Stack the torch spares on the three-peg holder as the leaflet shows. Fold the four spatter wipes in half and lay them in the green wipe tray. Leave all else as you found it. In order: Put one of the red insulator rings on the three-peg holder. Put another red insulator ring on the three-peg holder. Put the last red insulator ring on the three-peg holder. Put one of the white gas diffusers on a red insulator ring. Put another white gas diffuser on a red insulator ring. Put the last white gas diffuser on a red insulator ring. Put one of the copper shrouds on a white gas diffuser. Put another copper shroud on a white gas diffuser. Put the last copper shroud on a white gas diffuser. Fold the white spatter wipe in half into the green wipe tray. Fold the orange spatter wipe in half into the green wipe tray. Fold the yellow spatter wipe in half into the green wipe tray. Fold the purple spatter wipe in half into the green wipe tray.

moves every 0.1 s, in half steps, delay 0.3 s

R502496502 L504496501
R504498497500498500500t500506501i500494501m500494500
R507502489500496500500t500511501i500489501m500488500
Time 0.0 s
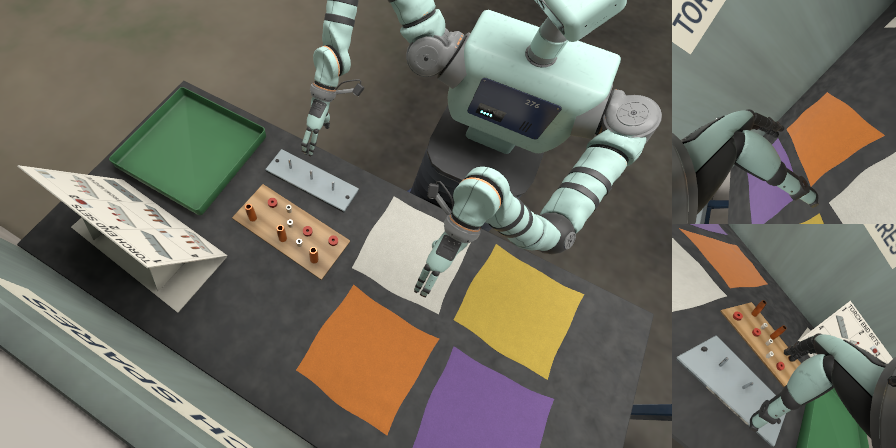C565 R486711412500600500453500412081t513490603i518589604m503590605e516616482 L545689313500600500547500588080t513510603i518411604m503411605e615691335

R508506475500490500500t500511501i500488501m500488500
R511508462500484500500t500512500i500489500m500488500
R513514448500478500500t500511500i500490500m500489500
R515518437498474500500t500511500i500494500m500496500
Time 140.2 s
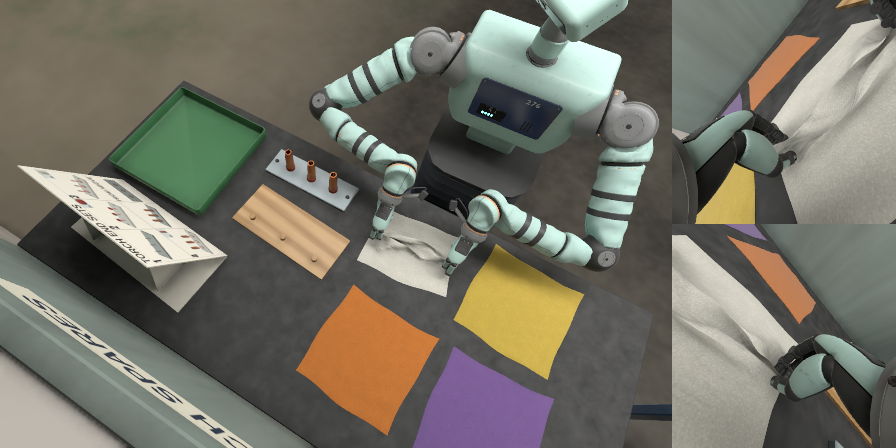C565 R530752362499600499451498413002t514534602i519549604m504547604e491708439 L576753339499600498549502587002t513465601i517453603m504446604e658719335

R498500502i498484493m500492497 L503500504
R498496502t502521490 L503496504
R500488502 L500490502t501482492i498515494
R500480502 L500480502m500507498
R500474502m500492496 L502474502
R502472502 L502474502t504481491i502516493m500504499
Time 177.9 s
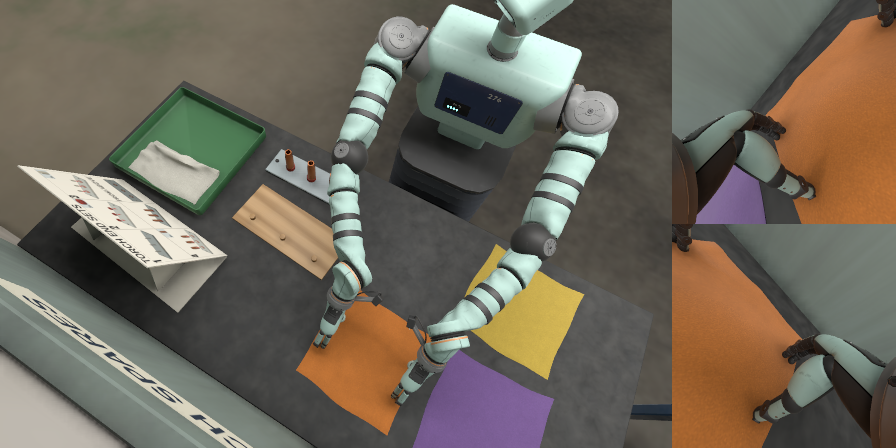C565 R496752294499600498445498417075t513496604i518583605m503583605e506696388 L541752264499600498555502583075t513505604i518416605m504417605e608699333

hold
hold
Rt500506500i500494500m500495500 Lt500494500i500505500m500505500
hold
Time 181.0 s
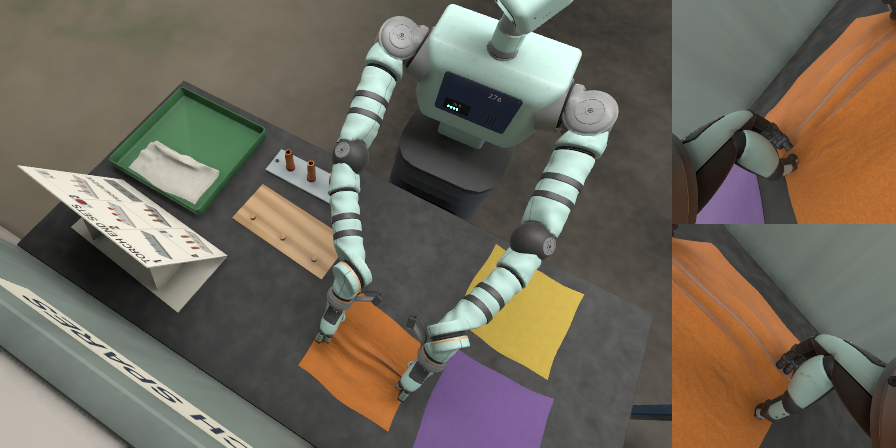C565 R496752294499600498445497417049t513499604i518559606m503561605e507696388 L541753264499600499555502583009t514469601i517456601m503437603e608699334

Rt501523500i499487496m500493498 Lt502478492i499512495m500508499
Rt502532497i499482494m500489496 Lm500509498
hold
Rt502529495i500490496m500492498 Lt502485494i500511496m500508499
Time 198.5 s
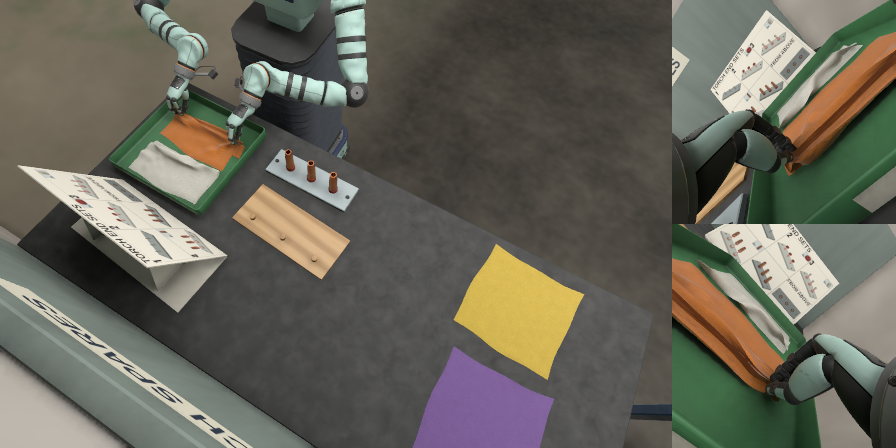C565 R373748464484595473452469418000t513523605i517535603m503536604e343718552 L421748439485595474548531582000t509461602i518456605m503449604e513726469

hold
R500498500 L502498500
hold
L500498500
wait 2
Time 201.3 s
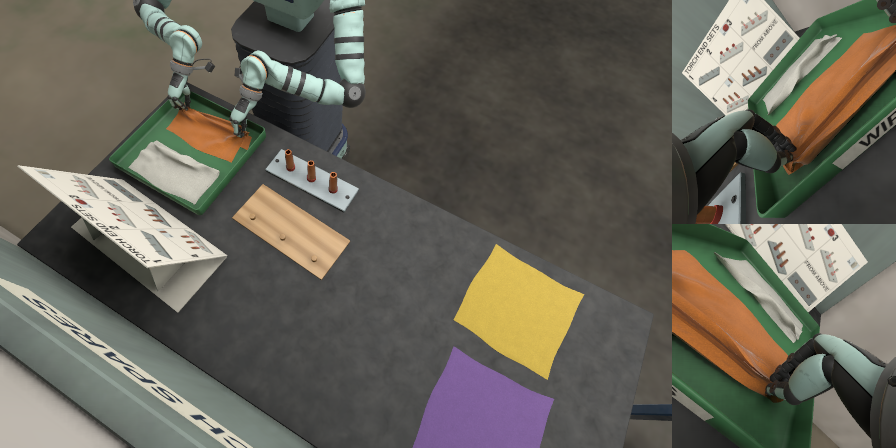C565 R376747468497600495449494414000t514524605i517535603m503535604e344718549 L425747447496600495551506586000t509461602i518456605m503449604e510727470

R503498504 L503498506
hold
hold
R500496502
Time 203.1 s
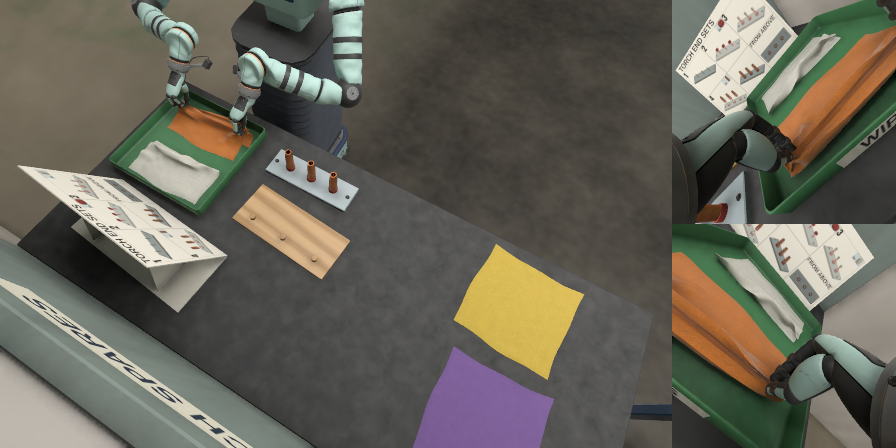C565 R376744468499600498449498414000t514524605i517535603m503535604e343715547 L425743447499600498551502586000t509461602i518456605m503449604e508727469

R492460485492500503500 L489462479492500503500
R490462483495500505500 L489462479494500503500
R490464483495500505500 L487462478495500505500
R489464481494500503500 L486464476493500505500
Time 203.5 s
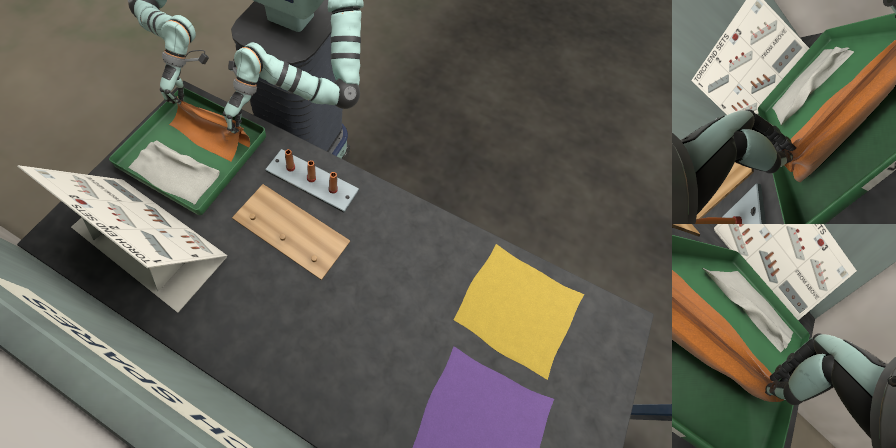C565 R374736465496600493449492414000t514524605i517535603m503535604e342713545 L423736442496600493551508586000t509461602i518456605m503449604e505723465

R489464481494500503500 L488464475492500503500
R489464481494500503500 L486464476494500503500
R489466481495500505500 L487466478494500503500
R490466483495500505500 L489466477494500503500
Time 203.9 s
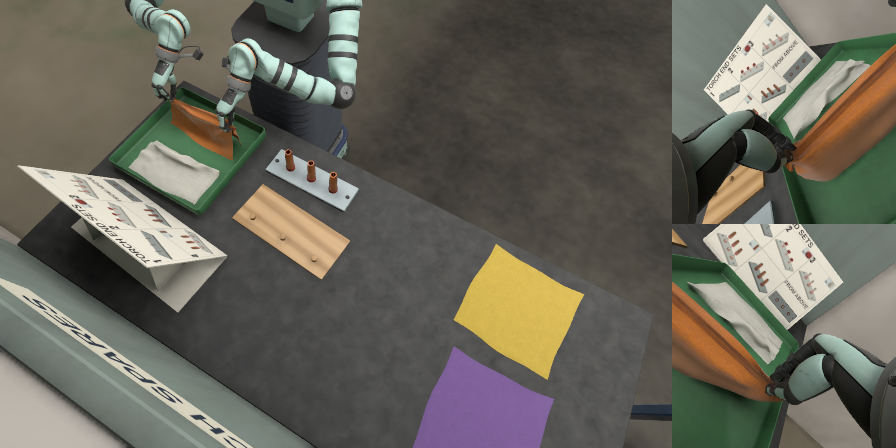C565 R371728461493599489450487415000t514524605i517535603m503535604e342710542 L419728437493599489550514585000t509461602i518456605m503449604e502720462

R492470487494500503500 L489470481494500503500
R492476489494500503500 L492476487496500503500
R495484493 L497482490496500503500
R497488496 L497488494
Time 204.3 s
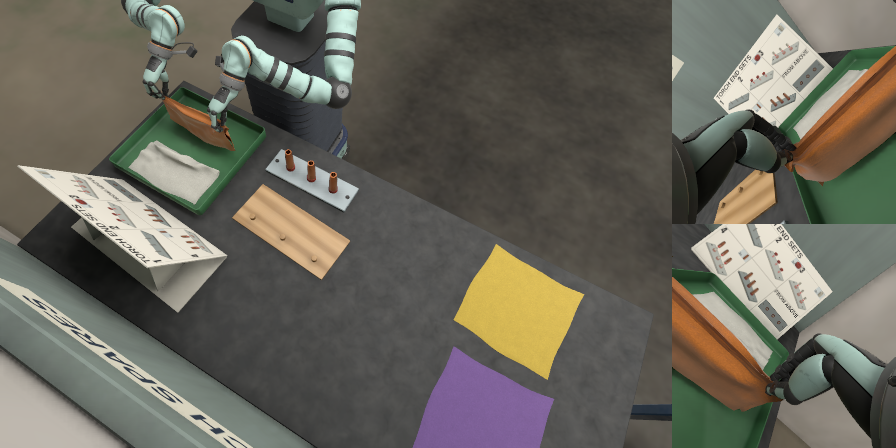C565 R369721456490598485450482415000t514524605i517535603m503535604e341706539 L416721431491598485550518585000t509461602i518456605m503449604e498716459

hold
hold
hold
hold
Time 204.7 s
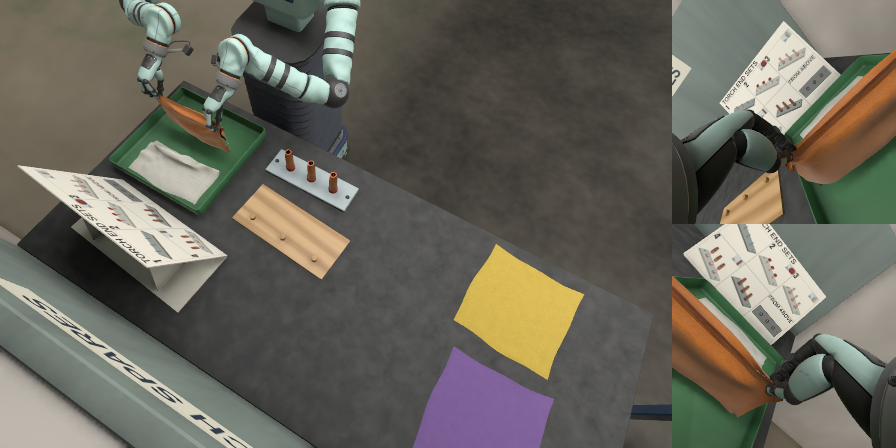C565 R367718454489598483450480416000t514524605i517535603m503535604e341704538 L414718428489598482550521584000t509461602i518456605m503449604e497714457

L502496502
hold
hold
hold
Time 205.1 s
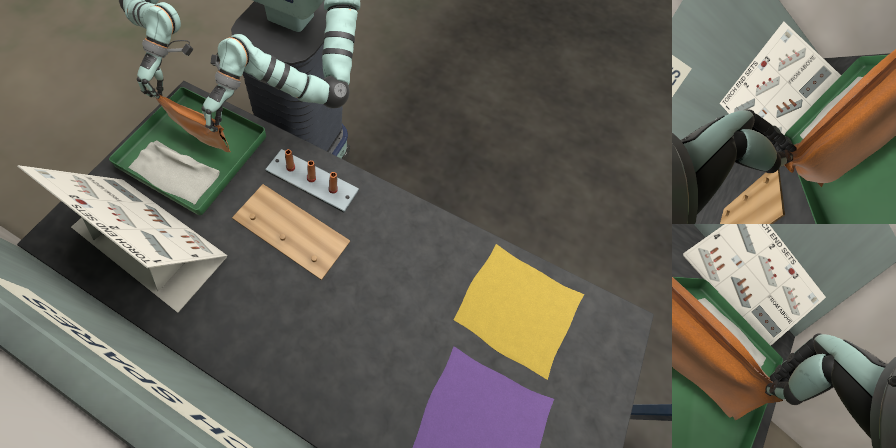C565 R367717454489598483450480416000t514524605i517535603m503535604e341704538 L414718428489598482550521584000t509461602i518456605m503449604e497714457

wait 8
R503496504 L503498504
R503496506e496494501 L505498505
R505498507 L505496507502500500500
R505498509502500498500 L505496509
R506498511504500497500 L506498511502500498500
R506496511 L508498513
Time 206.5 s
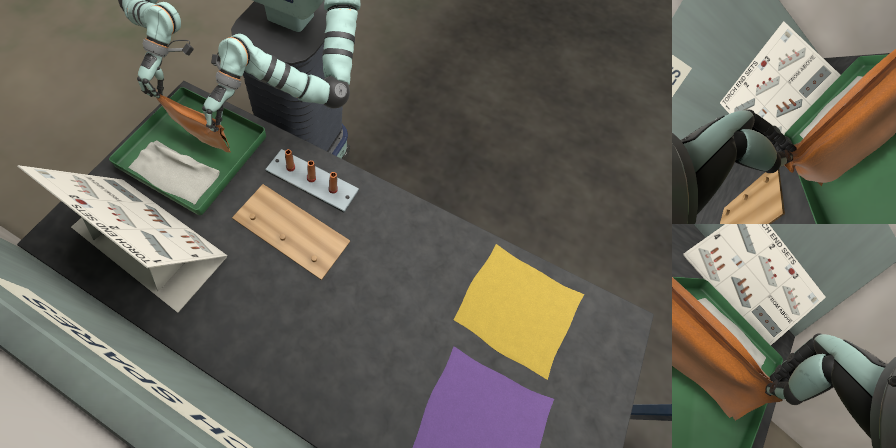C565 R368717454489598483450480416000t514524605i517535603m503535604e341704538 L415718429489598482550520584000t509461602i518456605m503449604e497714457

R508498515504500497500 L510496515504500497500
R510498517506500497500 L510496517504500497500
R511498519506498497500 L511498519504500497500
R511498521506500497500 L513498522506500497500e504500499
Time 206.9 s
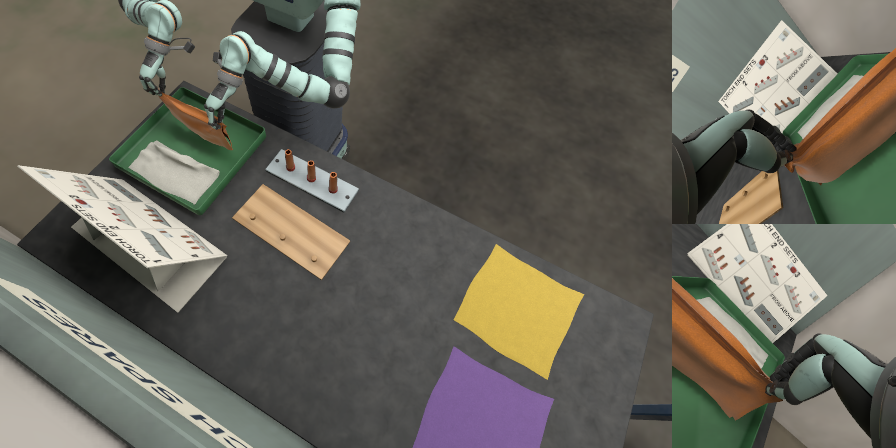C565 R369718456491598485450482415000t514524605i517535603m503535604e340704538 L416718431491598484550518585000t509461602i518456605m503449604e497715458

R514498524506500497500 L514498526508500497500
R516498526508500497500 L516498526507500495500
R516500526508500497500 L516500526507500495500
R516500526507500495500 L516500528506500497500
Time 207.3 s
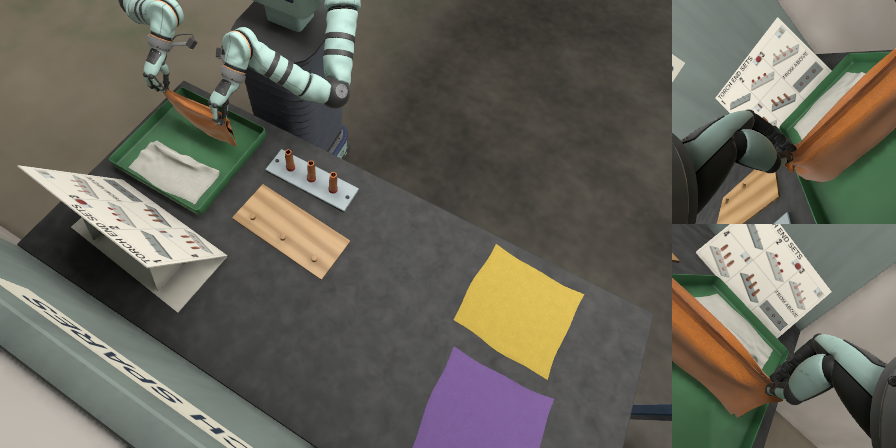C565 R371718460493599489450487415000t514524605i517535603m503535604e340704538 L419718435493599488550514585000t509461602i518456605m503449604e498716458

R514502526509500495500 L516498528506500497500
R514504524508500497500 L516500528507500495500
R508510517506500497500 L513506522507500495500
R505518509506500497500 L510514517505500495500
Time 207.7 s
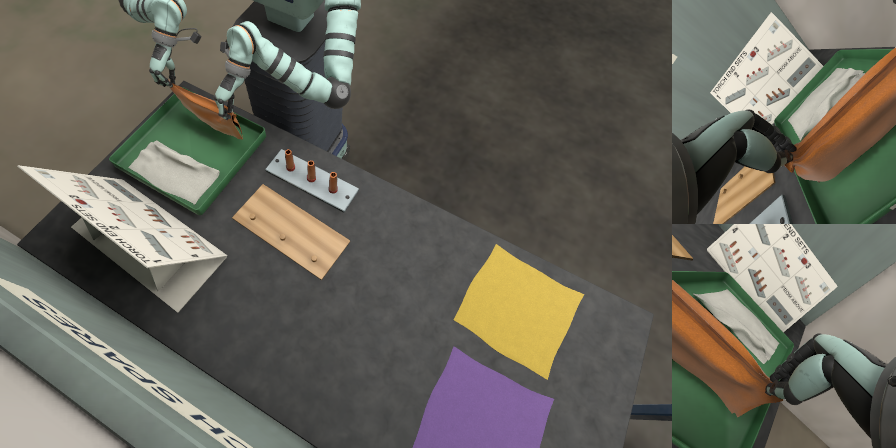C565 R375719466497600494450493414000t514524605i517535603m503535604e340705539 L422718441495600493551509586000t509461602i518456605m503449604e498717459

R503524504506500497500 L507520509506500497500
R500526500504500497500 L503524504504500497500
R495522493504500497500 L498526498504500497500
R492520487504500497500 L497524492504500497500
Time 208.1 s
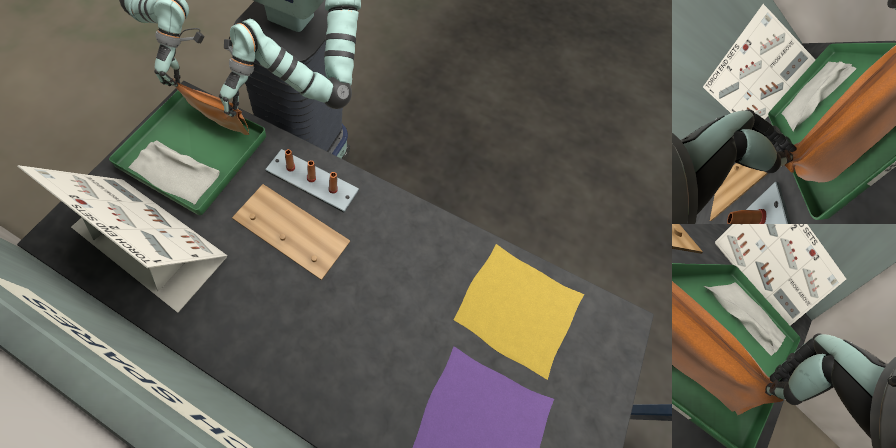C565 R376722469499600498449498414000t514524605i517535603m503535604e340705540 L424721445498600497551503586000t509461602i518456605m503449604e499718460

R490516483504500497500 L492518485504500497500
R489514479504500497500 L489516479506500497500
R487512478504500497500 L489514477506500497500
R487512480504500497500 L489514477504500497500
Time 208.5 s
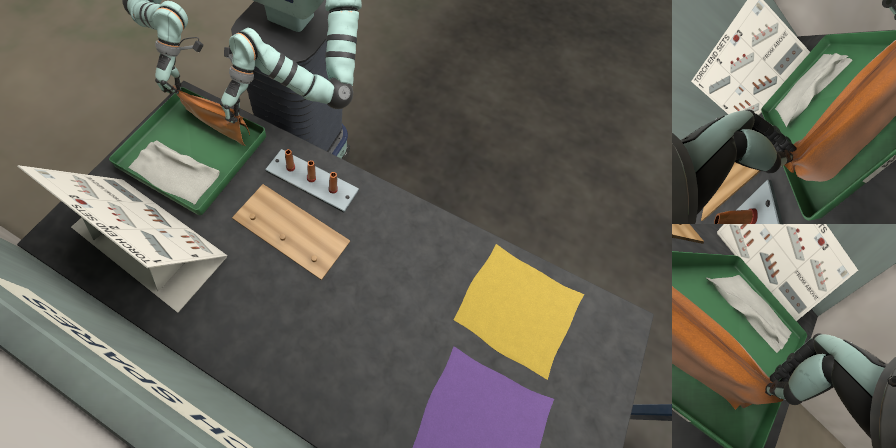C565 R375728467501600502449502414000t514524605i517535603m503535604e341708541 L424727444501600501551499586000t509461602i518456605m503449604e500720462

R487514480504500497500 L487514478504500497500
R489516479506500497500 L487514478504500497500
R489516481506500497500 L489516479506500497500
R489516481506500497500 L489518479506500497500
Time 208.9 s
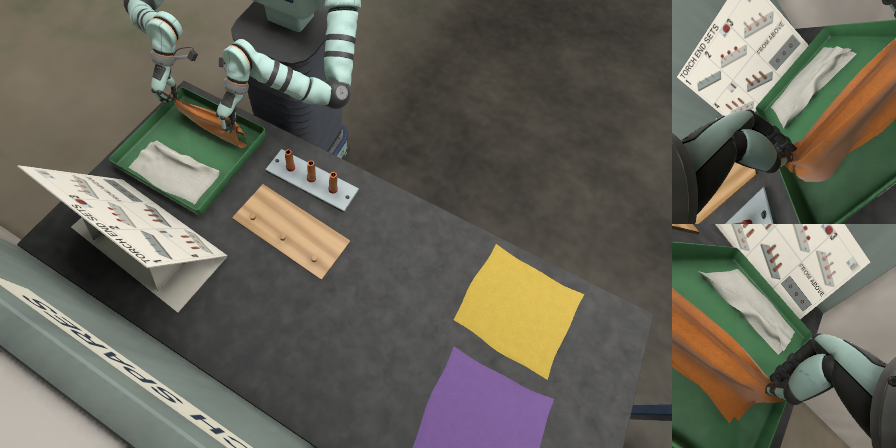C565 R372732462503600505449506414000t514524605i517535603m503535604e342708539 L421731439503600505551494586000t509461602i518456605m503449604e498720461

R487516480506500497500 L489516479506500497500
R487516480504500497500 L489516479506500497500
R489514481504500497500 L489516479504500497500
R489516481506500497500 L489518479504500497500
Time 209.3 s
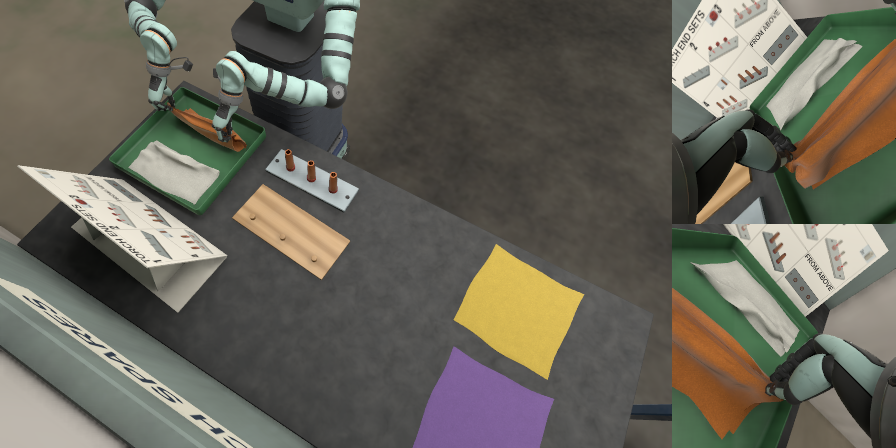C565 R369736457506599511450512414000t514523605i517535603m503536604e344708537 L418736434506599510551489586000t509461602i518456605m503449604e496718461

R489516481506500497500 L489516481506500497500
R490516483506500497500 L489516481506500497500
R490514485504500497500 L492516483506500497500
R492512487504500497500 L492514485506500497500
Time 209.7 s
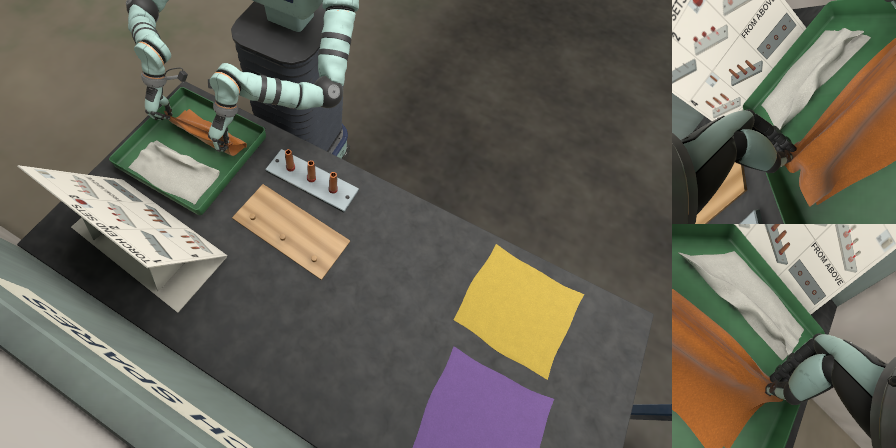C565 R367741452508599515450517415000t514523605i517535603m503536604e346708534 L415740429508599514550484585000t509461602i518456605m503449604e493717460

R492510489504500497500 L492510487504500497500
R495510491504500497500 L495508491504500497500
R495508491504500497500 L497508492
R497504492 L497506492502500500500
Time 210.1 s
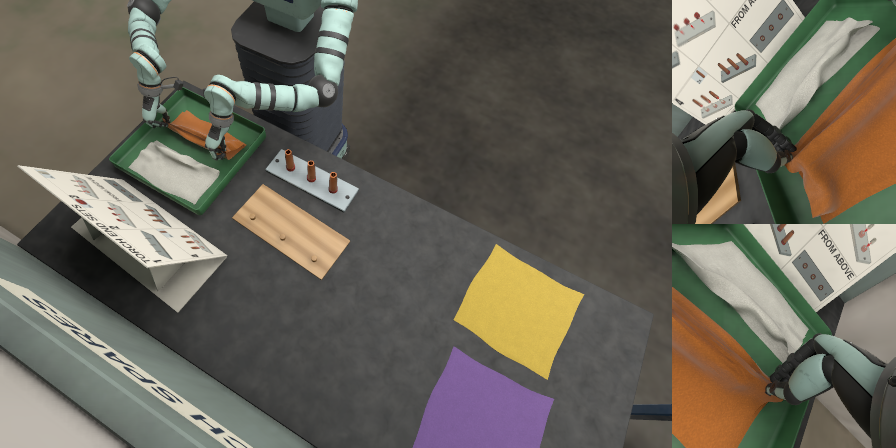C565 R364744449511598519450522416000t514523605i517535603m503536604e348708531 L413744425511598519550478584000t509461602i518456605m503449604e489715459

R497502496502500500500 L497504494502500498500
R498502498502500500500 L497502496502500498500
R498502498502500498500 L500500498
R498500498 L500500498
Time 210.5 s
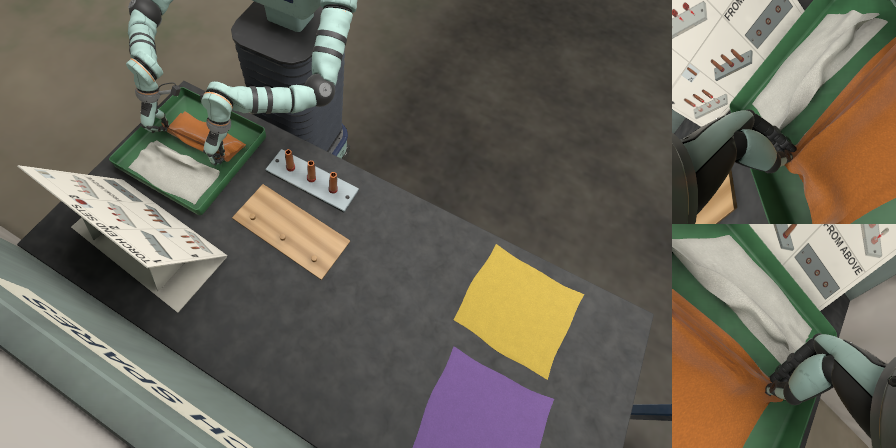C565 R363747446512597521451525416000t514523605i517535603m503535604e350707529 L411747423512597521549476583000t509461602i518456605m503449604e486714459

R500498500 L500498498500500500500
hold
hold
hold
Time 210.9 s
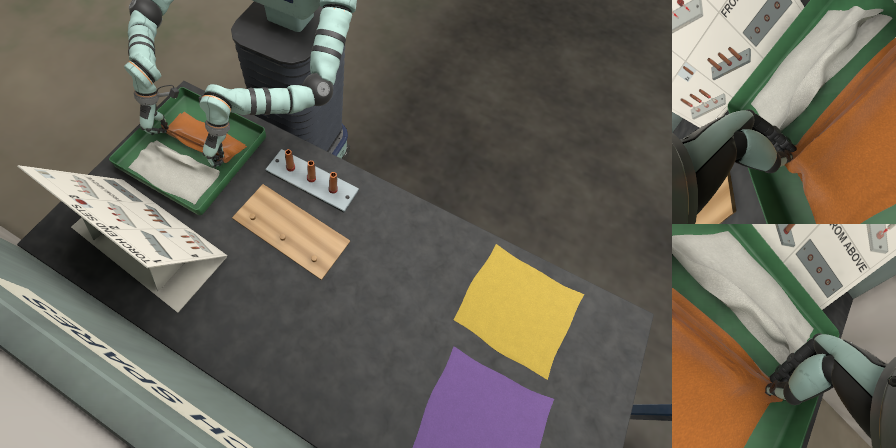C565 R363747445513597522451526417000t514523605i517535603m503535604e350707528 L411748422513597522549474583000t509461602i518456605m503449604e485714459

L503498504
hold
hold
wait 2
R500498502t502527490i498489494m501496497 Lt506483492i498516493m500506498
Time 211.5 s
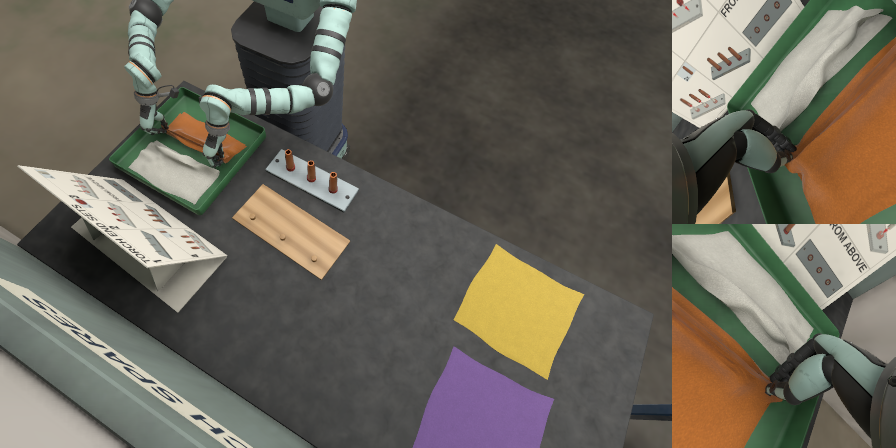C565 R363748445513597522451526417000t514523605i517535603m503535604e350707528 L411748422513597522549474583000t509461602i518456605m503449604e485714459

R500498500498500502500t501515495i500503500m500508500 L500498500t505497498i499503498m500499500
R500500500496500503500t499499499i501518503m500518502 L500500498496500503500t504516502i500487500m500491501
R500502500494500503500t499491500i501525503m500526502 L500502498495500505500t503524502i500483500m500487501
R498502498494500503500t499487500i499523500m501522500 L500502498494500503500t504526502i499479499m500487500
R500502498493500505500t499490501i499516500m501514500 L500502500492500503500t501516501i499482499m500491500
R500500500493500505500t500496500i500507499 L500500500493500505500t500506500i498485498m501496499
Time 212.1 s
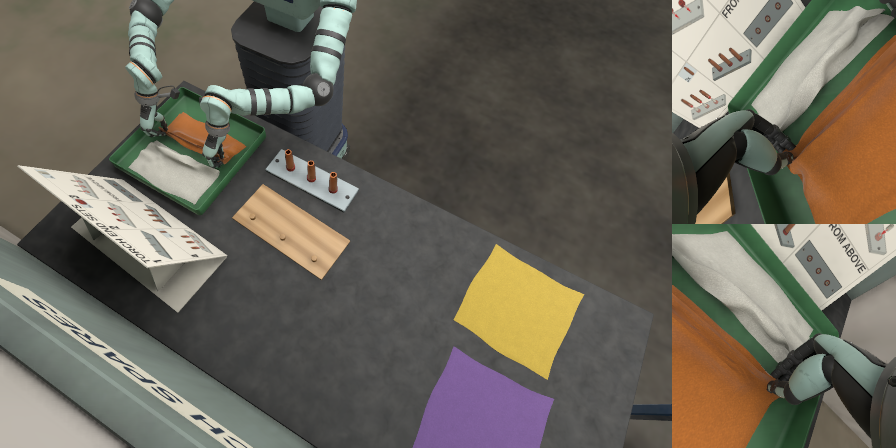C565 R362748445512597521451524416006t514527604i518544605m503546605e350707528 L411748422512597520550476584005t511466603i518452605m503445605e485714459

R500496500492500503500m500502500 L500498500493500505500t500500501i499490499
R500496500492500503500 L500498500492500503500t500499500m501501500
R500496500493500505500 L500496500493500505500t500495500i500497501m500499500
R500496500493500505500 L500496498493500505500t501486497i500507501m500504499
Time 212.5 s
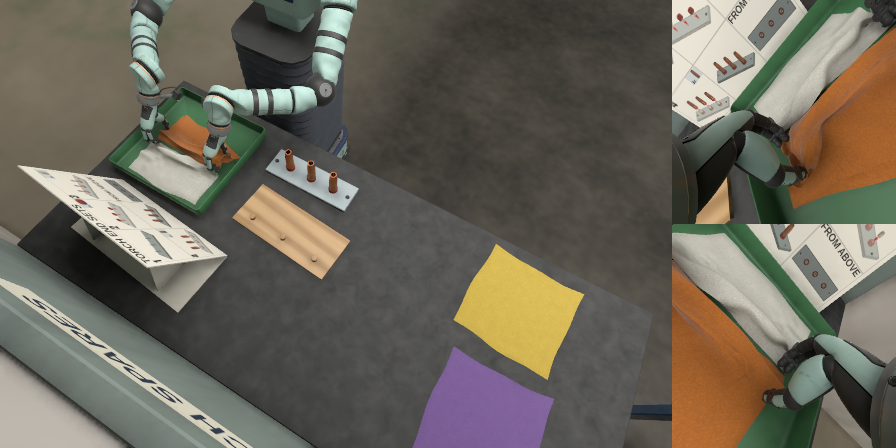C565 R362749444509598516450518415036t513515605i518564605m504564605e350708529 L410749421509598515550482585041t513486604i517433604m503432605e487715459

R500496500493500505500 L500496500492500503500t501477495i500515500m500508499
R500496500494500503500 L500496500494500503500t502474492i500519498m500510498
R500496500494500503500 L500496500495500505500t501484495
Lt500496499i500506499m500505499
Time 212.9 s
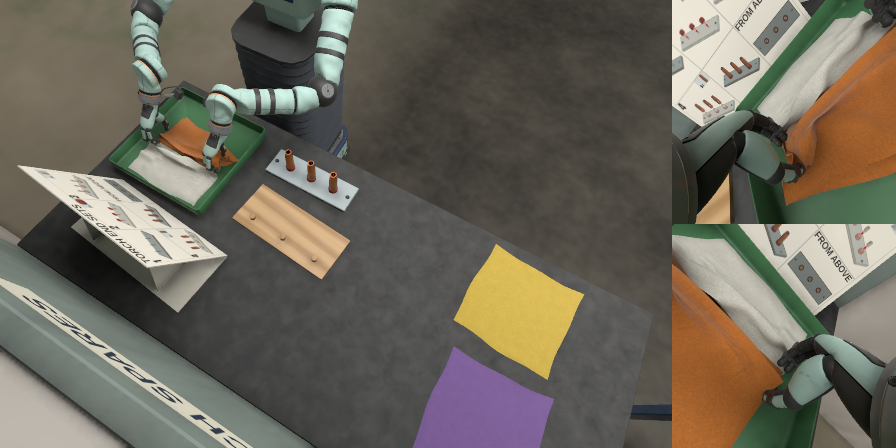C565 R361749444506599510450511414037t513515604i518564605m504564605e349709531 L410749420506599510551489585033t513478604i517433604m503432605e489716460

L500498502498500500500t499505503i500499501m500502501
R502498502498500500500 Lt499508504i500496501
Lt499507503i500497501
R500496502 L502496502t499506502i500497501
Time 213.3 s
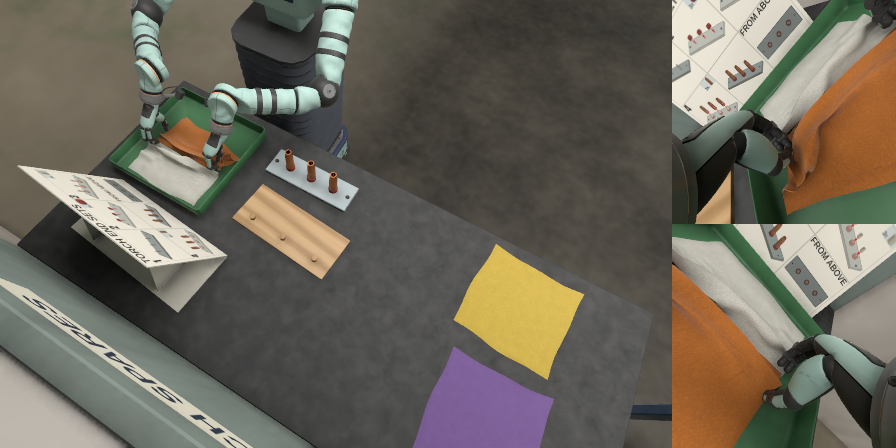C565 R361749443504600507449508414037t513515604i518564605m504564605e349710532 L409749420503600507551493586002t514460599i517449603m503441603e490717460

Lt500505502
Lt500504502i500498501
Lt500504502
Lt500502501m500500501
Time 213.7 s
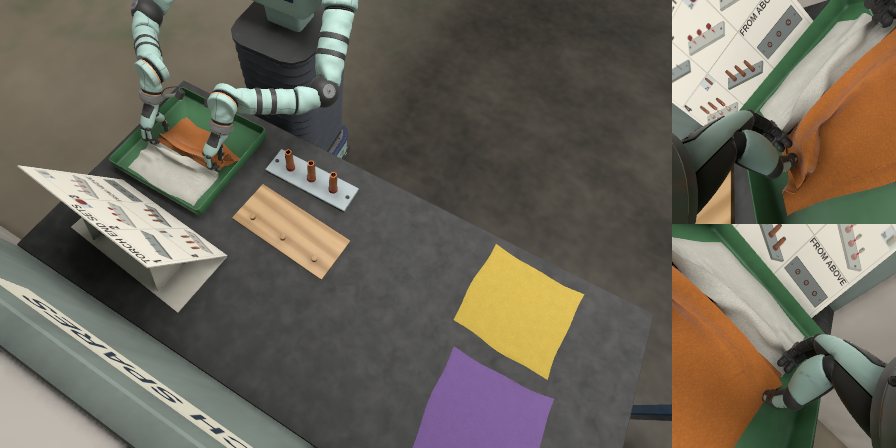C565 R361749443504600506449507414037t513515604i518564605m504564605e349710532 L410749420504600506551493586012t513468602i517445604m503442604e490717460

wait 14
L501494504t500506501i501495501m500496500
L503492504t500517501i501486501m500488500
L503492504t500525500i500480500m500482500
L503492506t500523500i500483500m500484500
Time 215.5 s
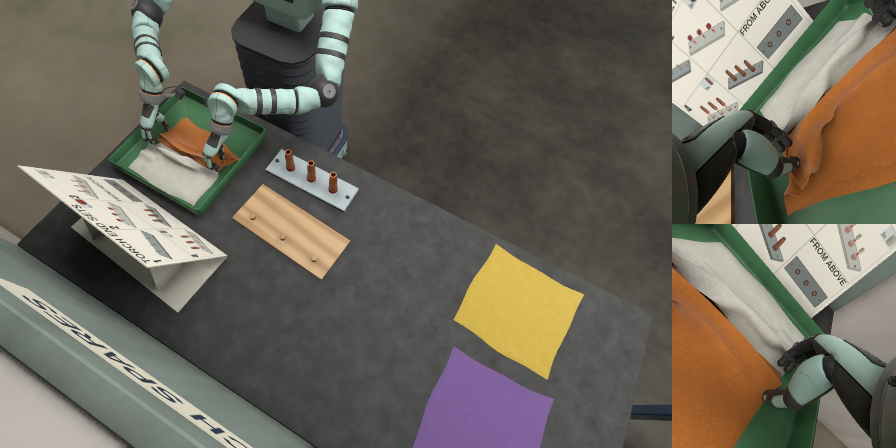C565 R361749443504600506449507414037t513515604i518564605m504564605e349710532 L410749420504600506551493586017t513472604i517444605m503442605e490717460

L503490506t500515499i500490499
L505490505
L503490506
L503492506
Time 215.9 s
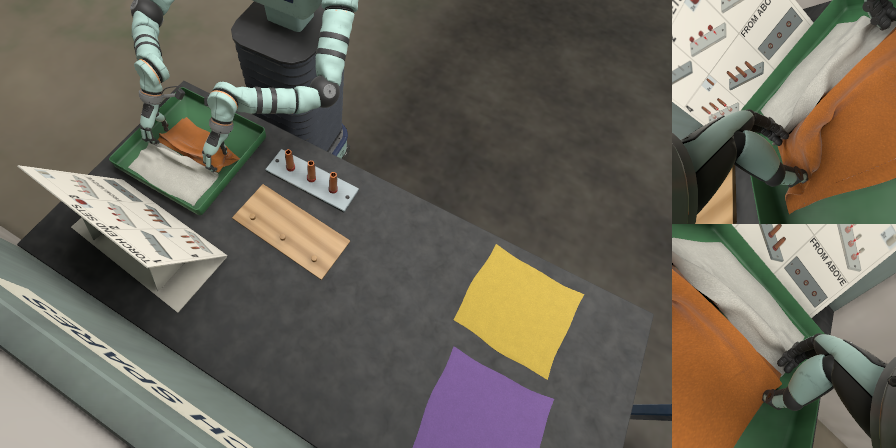C565 R361749443504600506449507414037t513515604i518564605m504564605e349710532 L410748420504600506551493586054t513493605i518426606m503426606e490717460

L503492506
hold
L502494502
hold
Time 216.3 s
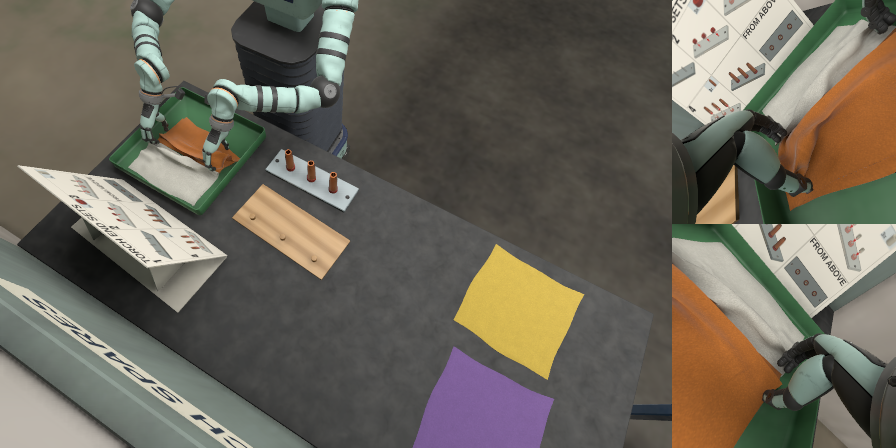C565 R361749443504600506449507414037t513515604i518564605m504564605e349710532 L410746421504600506551493586065t513500605i518422605m503422605e490717460

hold
hold
hold
hold
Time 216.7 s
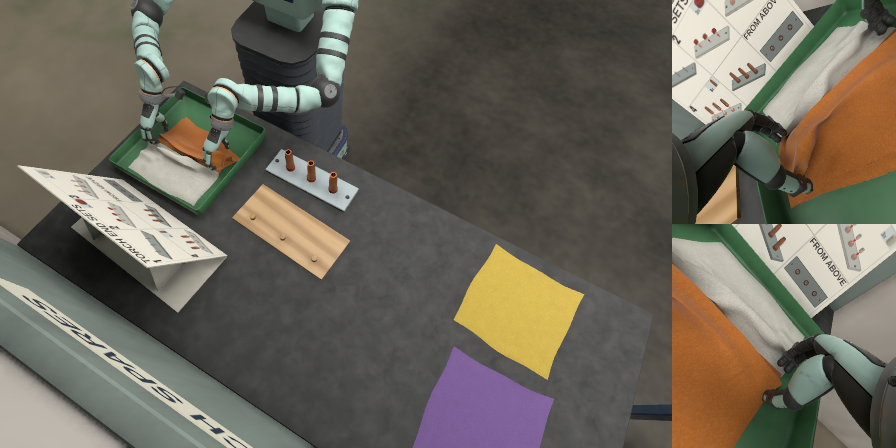C565 R361749443504600506449507414037t513515604i518564605m504564605e349710532 L410746421504600506551493586065t513500605i518422605m503422605e490717460

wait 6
R500494502t500494500i500506500m500506500 L501496504498498500500t500495500i500506500m500505500
R502490502t500488500i500511500m500511500
R502486502t500483500i500516500m500516500 L503496506498498502500t500495500i500506500
R500482502498500502500t500485500i500515500m500514500 L503494506498498502500t500495500i500506500m500505500
R500476502 L503494506496496503500t500495500i500506500m500505500
R502470502498500502500 L503494508496496503500i500506500m500505500
R502466502496500503500m500502500 L503492508496496503500t500496500i500505500m500505500
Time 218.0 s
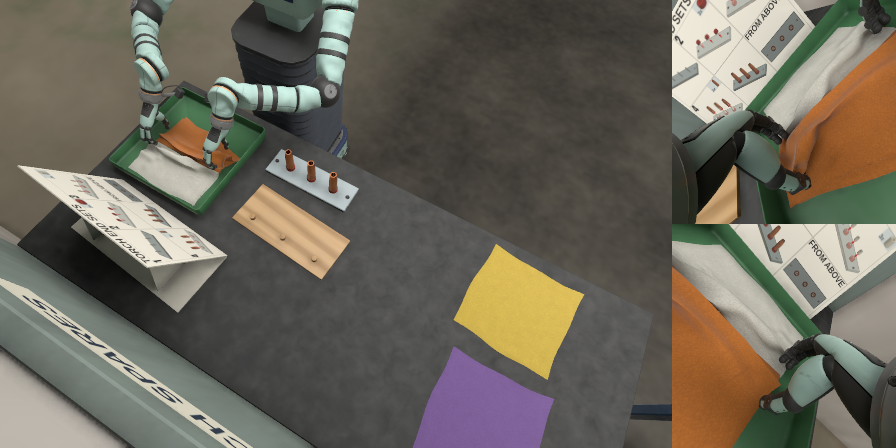C565 R361747443504600506449507414056t513505605i518574605m503574605e349710532 L410746422503600505550494586056t513495605i518428605m503426606e491717461

R500466502 L503492508496494503500t500496500i500505500m500505500
R501466504498500500500 L503492510494494503500t500496500i500505500m500505500
R503466504 L503494510494494501500t500496500i500505500m500506500
R502466502498500500500 L503496510496494501500t500496500i500504500m500506500
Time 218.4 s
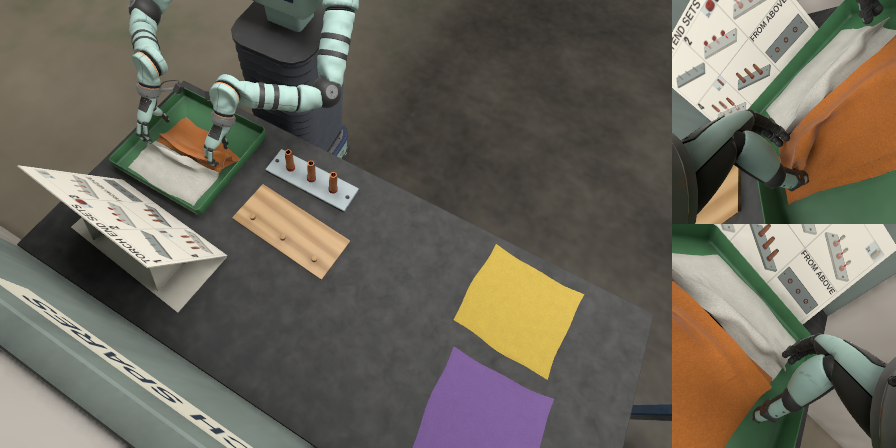C565 R361742443502600504449504414075t513496604i518583605m503583605e348708532 L411745423501600503547497588045t513491605i518434605m503432606e492719461

R502466502 L501496510496496503500t500496500i500504500m500506500
R500466502498500502500 L504496512496496503500t500496500i500504500m500506500
R500464502 L504498514494494503500t500495500i500504500m500506500
R502464502 L504500514494494501500t500495500i500504500m500506500
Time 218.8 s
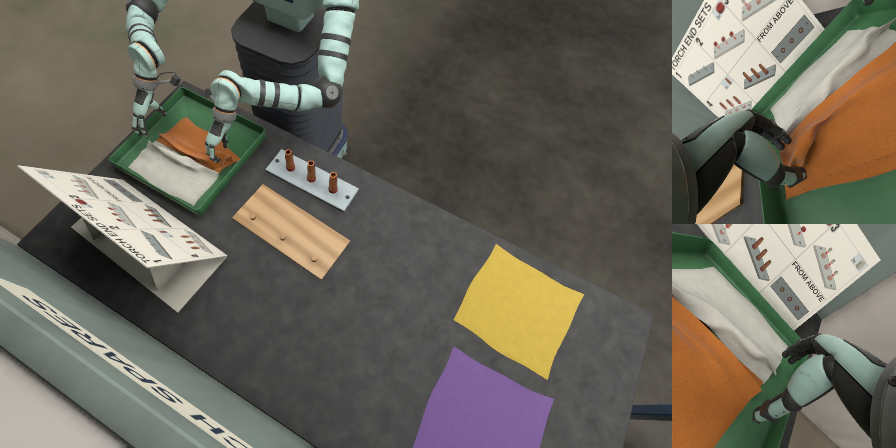C565 R361735443502600502449503414075t513496604i518583605m503583605e347706531 L411744424500600499543501590034t513486605i518440605m503438606e492720463

R500466502498500500500 L504500514496494501500t500495500i500504500m500506500
R500468502 L504500514496494503500t500495500i500504500m500506500
R500470502 L504500512496494503500t500495500i500504500m500506500
R502474502498500502500 L504500512t500495500i500505500
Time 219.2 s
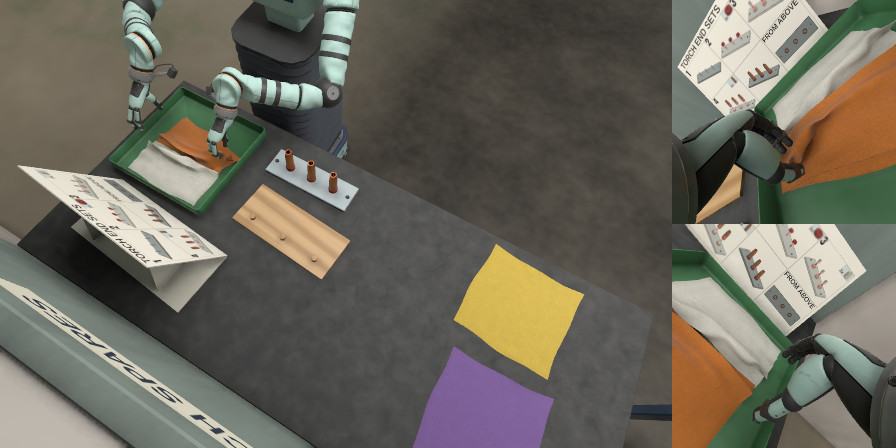C565 R361729443501600502449502414075t513496604i518583605m503583605e346703530 L412744426498600496540505592025t513482605i518444605m504445606e493722465

R502480502 L503500510498498500500t500495500i500505500
R502484502 L503498506498498500500t500495500i500504500
R502488502 L501498504498498500500t499495500
L501498504i500501500m500501500
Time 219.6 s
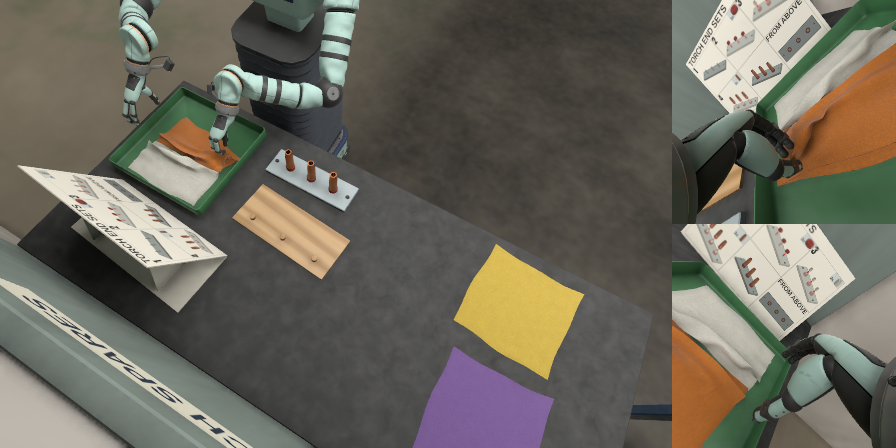C565 R361722443500600500449500414075t513496604i518583605m503583605e345701529 L412745429497600493536507593013t513476605i518449605m504452606e493724466

Lt500493498i500505499m500504499
Lt500498500i500501500m500500499
Lt500499500m500499500
hold
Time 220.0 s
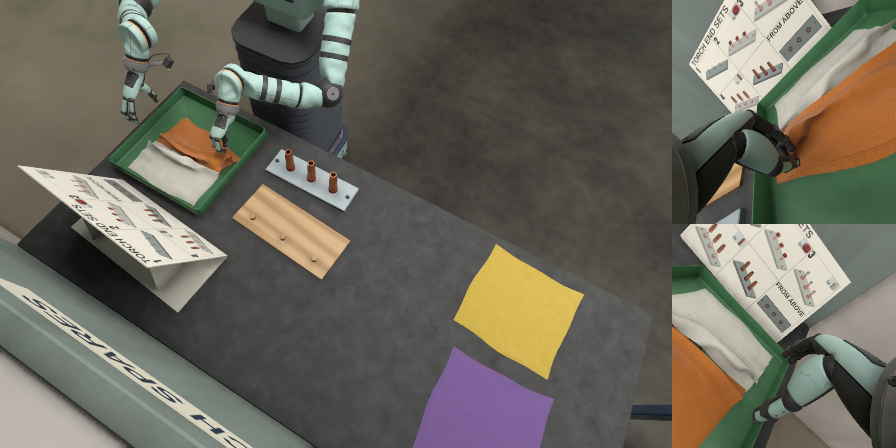C565 R361720443500600500449500414075t513496604i518583605m503583605e345700529 L412745430497600492535509593005t513471605i518453605m504453606e493725467

hold
L502500502i500499500
L502506500
L500510500
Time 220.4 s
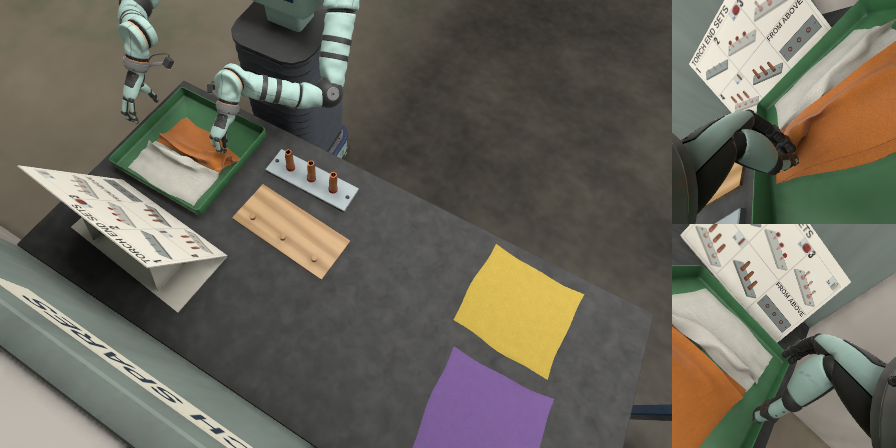C565 R361720443500600500449500414075t513496604i518583605m503583605e345700529 L412745430497600492535509593002t513468604i518454605m504454605e493725467

L500514500
L500516502
L500514502
L500510500
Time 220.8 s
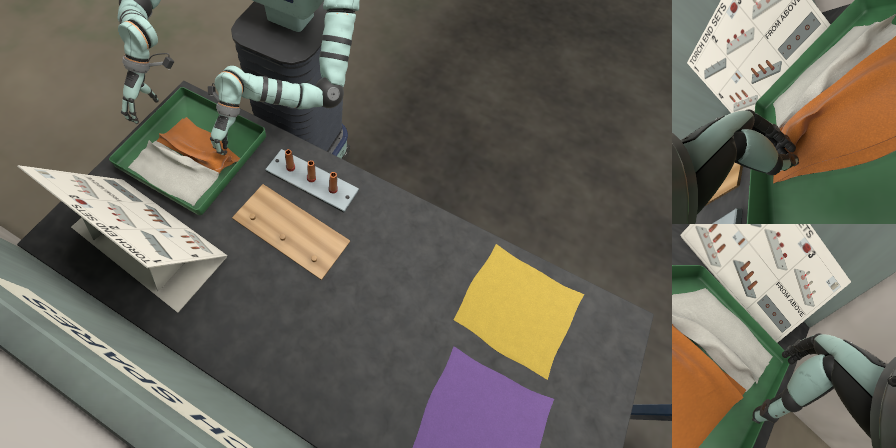C565 R361720443500600500449500414075t513496604i518583605m503583605e345700529 L412747429497600492535509593002t513469604i518453605m504453605e493725467

L502506500
hold
hold
hold
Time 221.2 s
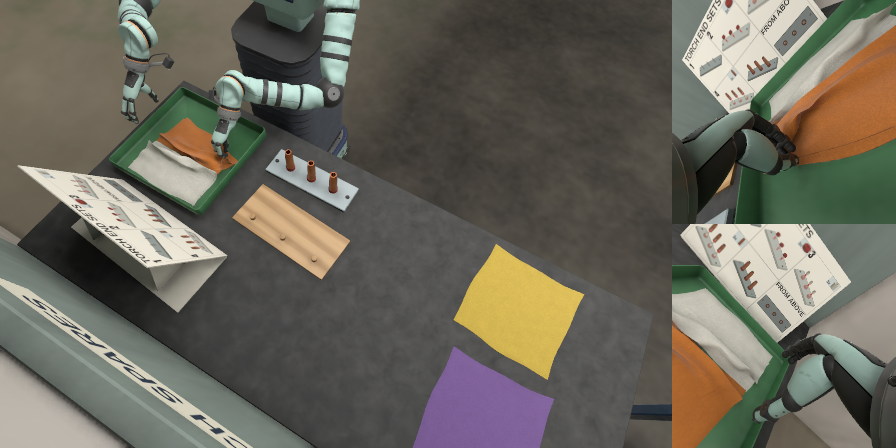C565 R361720443500600500449500414075t513496604i518583605m503583605e345700529 L412751429497600492535509593002t513469604i518453605m504453605e494726468

hold
Lt500499500
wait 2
L501500504
L503500506502500500500
L506500511502502500500m500500499
L507500519t500501500
L507500523502504500500e508502503
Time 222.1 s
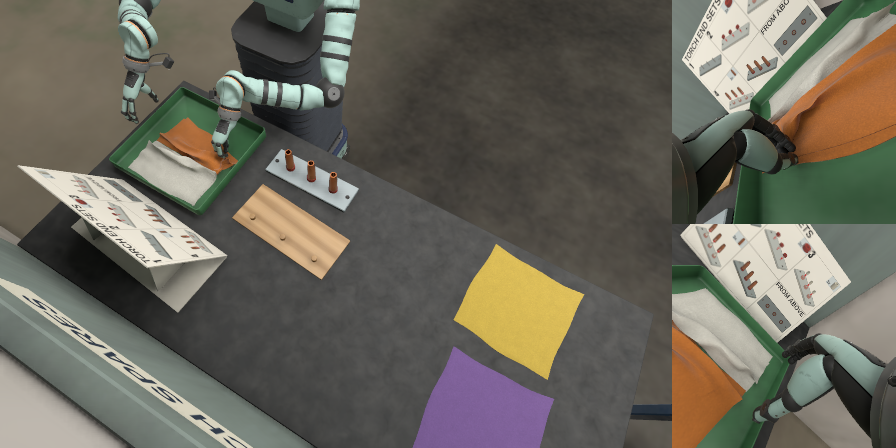C565 R361720443500600500449500414075t513496604i518583605m503583605e345700529 L412751429497600492535509593001t513467604i518453605m504453605e494726468

L508500525502504500500e510502501
L510500525500504500500t500502501m500499501
L509500523500504500500
L509500523500504498500
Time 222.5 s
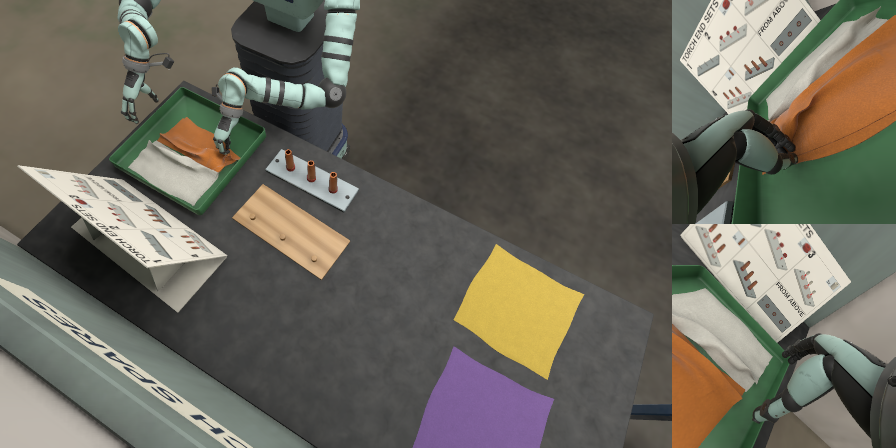C565 R361720443500600500449500414075t513496604i518583605m503583605e345700529 L413751433497600493537507593001t513467604i518453605m504453604e495727469

L509500521502504498500t500503501i500501500
L507500517502504500500
L504500512m499500500
hold
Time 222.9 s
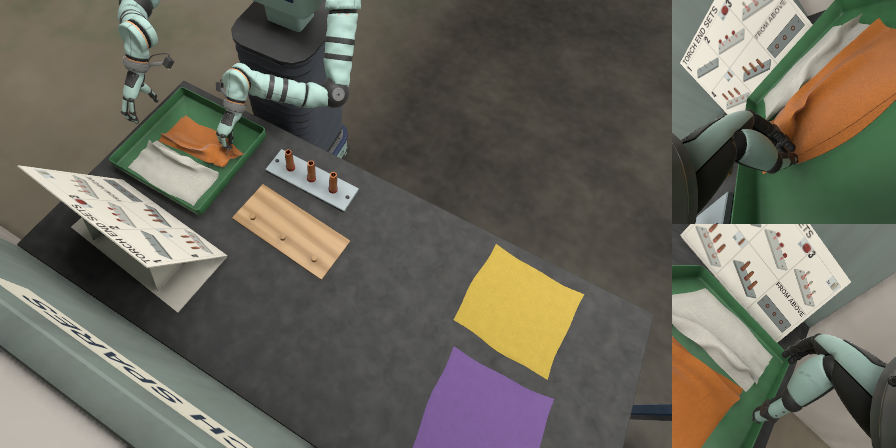C565 R361720443500600500449500414075t513496604i518583605m503583605e345700529 L415751438497600493540508592001t513467604i518453605m504453605e498728470

L503500504
Lt500504501m500500501
hold
Lt500504500
hold
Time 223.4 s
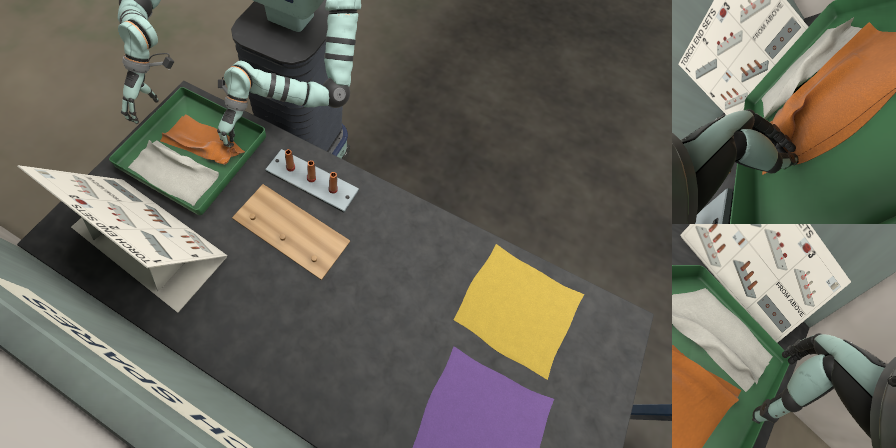C565 R361720443500600500449500414075t513496604i518583605m503583605e345700529 L416751440497600494541507591001t513467605i518454605m503453605e498729471

Lm501500500
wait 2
Lm500499500
Lt500501501
Lt499500501i500499500
